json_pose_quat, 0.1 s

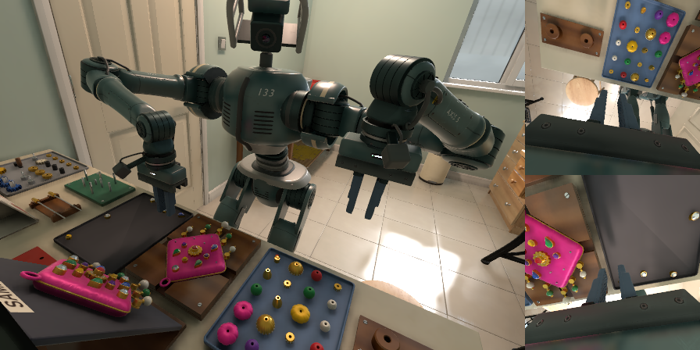R 404 -39 69, 1 1 -100, 5 -100 -1, 21. L 333 385 210, -1 -1 -100, 7 -100 1, 20. Base. Camera 740 411 451, -78 -43 -46, -51 86 7
{"right": {"position": [0.404, -0.039, 0.069], "rotation": [0.003, -1.000, -0.025, -0.005], "gripper": 0.021}, "left": {"position": [0.333, 0.385, 0.210], "rotation": [0.006, 0.999, 0.033, -0.003], "gripper": 0.020}, "base": [0.000, 0.000, 0.000]}

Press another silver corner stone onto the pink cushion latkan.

{"right": {"position": [0.373, -0.080, 0.056], "rotation": [0.001, -1.000, -0.024, -0.001]}, "left": {"rotation": [0.005, 0.999, 0.033, -0.003]}}
